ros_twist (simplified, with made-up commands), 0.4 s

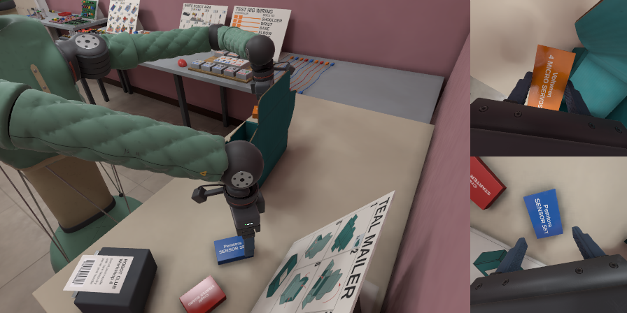R 914 170 56, 0 0 -100, -84 55 0, 81. L 664 568 111, 13 7 -99, 54 -84 1, 55. Base. Camera 1189 -94 586, -57 53 -62, 71 70 -6

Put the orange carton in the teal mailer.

right_twist: {linear: {x: 0.001, y: 0.000, z: -0.001}, angular: {x: 0.00, y: 0.00, z: 0.00}}
right_gripper: {position: 0.081}
left_twist: {linear: {x: 0.073, y: -0.214, z: -0.008}, angular: {x: 0.04, y: -0.04, z: -0.69}}
left_gripper: {position: 0.045}
cmd_vel: {linear: {x: 0.000, y: 0.000}, angular: {z: 0.002}}
